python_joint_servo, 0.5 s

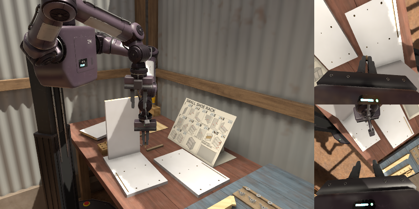R joints 128 31 -124 112 -66 26 62, 445 -134 411, -2 0 -100, 97 25 -2, 36. L joints 79 16 -114 90 -63 -11 -88, 414 41 151, 0 0 -100, -95 -31 0, 6. Torso joints 870. Base. Camera 754 -992 711, -25 92 -31, 97 26 1
right.servo_j([2.233, 0.535, -2.168, 1.949, -1.155, 0.457, 1.087])
right.gripper.move(0.036)
left.servo_j([1.373, 0.285, -1.984, 1.572, -1.100, -0.192, -1.544])
left.gripper.move(0.006)
torso.move(0.870)
base.move(0.000, 0.000, 0.000)

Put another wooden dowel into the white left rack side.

left.servo_j([1.299, 0.193, -2.104, 1.413, -0.945, -0.180, -1.898])
left.gripper.move(0.000)
